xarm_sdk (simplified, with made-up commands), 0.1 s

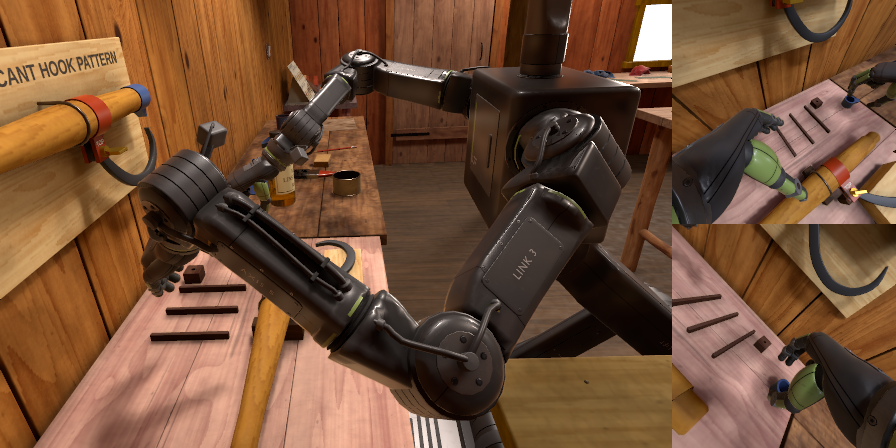R 563 -38 854, 17 5 -98, 93 33 18, 49, tips 16 15 124, 24 78 125, 7 79 126, -10 41 66, -21 39 59. L 525 253 918, -24 -51 -82, -97 21 15, 96, tips 15 12 123, 21 -106 124, 4 -106 125, -13 -107 122, -28 -104 102. Base. Camera 294 761 1232, 9 -90 -43, -100 -7 -5
right.set_servo_cartesian([563.0, -38.3, 853.8, 169.6, 0.4, 109.5])
right.set_gripper_position(430)
right.move_thumb(15.5, 14.8, 124.3)
right.move_index(24.1, 78.1, 125.3)
right.move_middle(6.5, 78.6, 125.8)
right.move_ring(-10.2, 40.6, 66.3)
right.move_little(-21.2, 39.1, 59.4)
left.set_servo_cartesian([524.7, 253.3, 918.3, 169.7, -33.2, -96.8])
left.set_gripper_position(850)
left.move_thumb(14.9, 12.3, 123.0)
left.move_index(21.1, -105.7, 124.2)
left.move_middle(4.0, -106.2, 125.3)
left.move_ring(-12.6, -106.9, 121.5)
left.move_little(-28.2, -104.4, 102.2)
base.move(0.0, 0.0, 0.0)

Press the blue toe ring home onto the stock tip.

right.set_servo_cartesian([584.7, -67.2, 839.7, 169.3, 0.2, 100.5])
right.set_gripper_position(434)
right.move_thumb(15.4, 14.8, 124.2)
right.move_index(24.0, 78.1, 125.3)
right.move_middle(6.5, 78.7, 125.8)
right.move_ring(-10.3, 40.6, 65.4)
right.move_little(-20.9, 39.2, 59.5)
left.set_servo_cartesian([524.5, 252.4, 918.0, 169.7, -33.3, -96.9])
left.move_thumb(15.0, 12.7, 122.5)
base.move(-0.1, 0.1, 0.0)
